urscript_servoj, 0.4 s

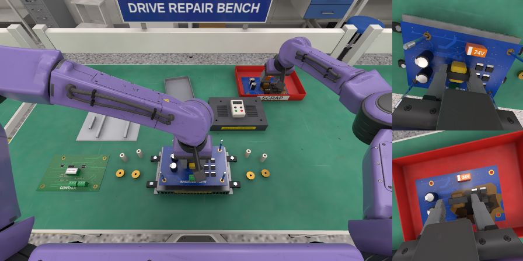R joints 97 31 65 48 -62 -61 34, 755 -321 60, 46 0 -89, 0 -100 0, 50. L joints 124 19 64 121 -47 -75 111, 341 8 82, 0 0 -100, 0 -100 0, 39. Torso joints 719. Base. Head 0 56. Camera 122 -1 573, 57 0 -82, 0 -100 0
servoj([1.6904, 0.5358, 1.1377, 0.8299, -1.0865, -1.0707, 0.5852]) # right
rq_move(118) # right
servoj([2.1600, 0.3234, 1.1196, 2.1166, -0.8150, -1.3017, 1.9312]) # left
rq_move(148) # left
set_torso([0.719])
set_base([0.000, 0.000, 0.0000])
set_head([0.0002, 0.9694])

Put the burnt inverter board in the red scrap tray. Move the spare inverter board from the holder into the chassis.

servoj([1.7554, 0.5478, 1.1793, 0.8408, -1.0629, -1.1803, 0.6127]) # right
servoj([2.1428, 0.3121, 1.1013, 2.1164, -0.8505, -1.2761, 1.9340]) # left
rq_move(201) # left
set_base([0.000, 0.000, -0.0002])
